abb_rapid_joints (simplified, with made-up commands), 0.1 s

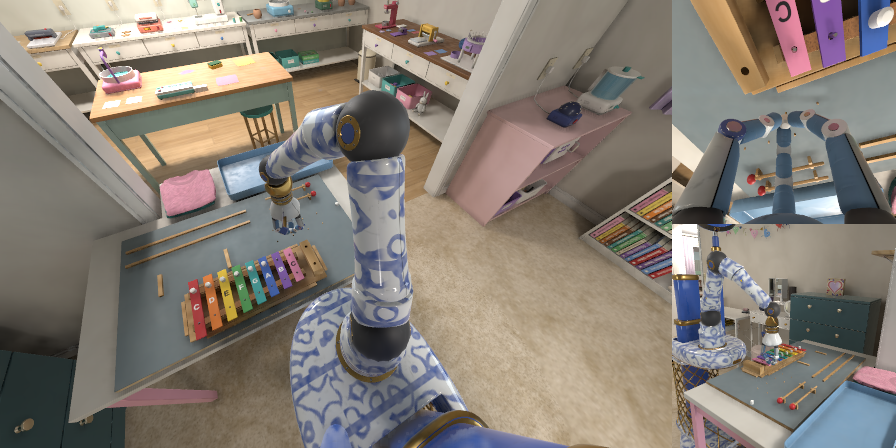R joints 25 28 38 114 -24 46 -12, 472 47 96, 0 0 -100, 77 64 0, 8, tips 0 -11 146, 12 7 146, -9 5 146. Torso joints 464. Base. Camera 6 117 720, 53 -27 -80, -46 -89 0
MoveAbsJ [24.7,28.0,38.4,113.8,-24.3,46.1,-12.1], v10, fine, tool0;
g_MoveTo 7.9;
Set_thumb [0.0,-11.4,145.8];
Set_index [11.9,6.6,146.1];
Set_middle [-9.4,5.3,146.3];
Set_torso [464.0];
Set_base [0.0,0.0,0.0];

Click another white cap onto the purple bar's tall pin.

MoveAbsJ [20.2,24.8,39.8,119.3,-22.7,43.7,-6.0], v400, fine, tool0;
g_MoveTo 0.0;
Set_thumb [0.0,1.8,138.4];
Set_index [-5.9,-3.5,134.3];
Set_middle [8.5,-4.6,134.5];
